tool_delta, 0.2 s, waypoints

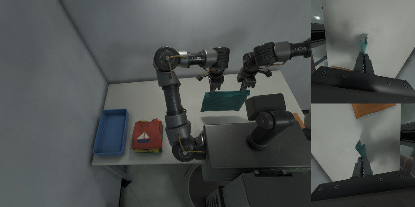R 370 804 579, 0 100 -10, -6 -10 -99, 4. L 208 804 586, -1 100 -9, 5 9 99, 4. Base. Camera 1074, -12 83 55, 99 14 0

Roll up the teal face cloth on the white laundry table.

R501520500496500499497 L499479500505500499497
